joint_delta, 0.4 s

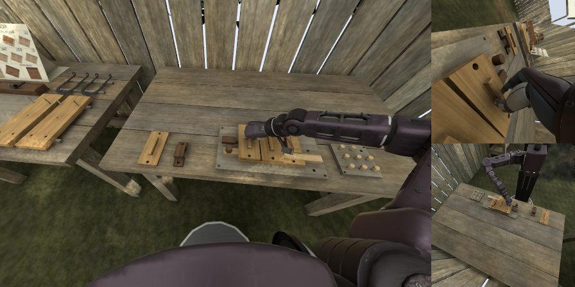R joints 95 65 -118 116 84 -24 -39, 471 -172 67, 40 -5 -91, 15 99 1, 5, tips 13 28 104, 13 52 105, 6 38 52, -8 36 47, -18 35 43. Torso joints 645. Base. Camera 123 -8 536, 58 -4 -82, -7 -100 0

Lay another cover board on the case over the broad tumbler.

R497502499497507502487495t500509497i501491497m500500500r500499500l500500500
